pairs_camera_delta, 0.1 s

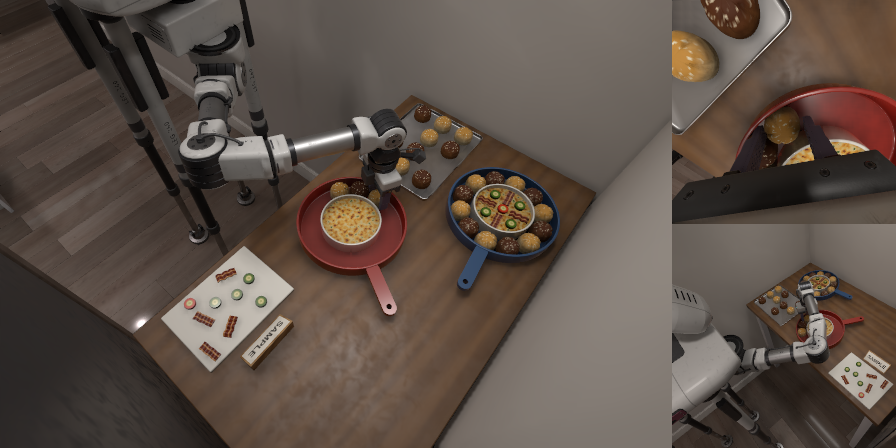R 106 -71 987, 1 55 84, 36 78 -51, 52. Camera 830, 0 -54 -84

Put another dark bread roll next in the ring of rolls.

position x=+2 y=-11 z=-15 rotation rx=+0.0 ry=+0.4 rz=+0.6 grip=+10
